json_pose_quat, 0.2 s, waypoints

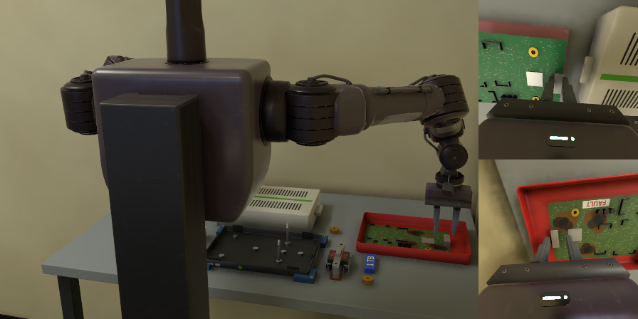R 535 -511 888, 0 0 -100, 3 100 0, 32. L 606 196 909, 0 0 -100, -1 -100 0, 15. Base. Camera -855 -374 1503, 91 28 -30, 28 -96 -3
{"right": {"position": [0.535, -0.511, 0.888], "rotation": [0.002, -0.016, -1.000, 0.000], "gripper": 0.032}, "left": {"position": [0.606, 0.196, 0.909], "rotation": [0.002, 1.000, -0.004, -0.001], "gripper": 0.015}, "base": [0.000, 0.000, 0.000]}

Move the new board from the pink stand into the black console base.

{"right": {"position": [0.507, -0.481, 0.901], "rotation": [-0.001, -0.016, -1.000, 0.000]}, "left": {"position": [0.581, 0.166, 0.931], "rotation": [-0.001, 1.000, -0.003, -0.001], "gripper": 0.009}, "base": [0.000, 0.000, -0.001]}
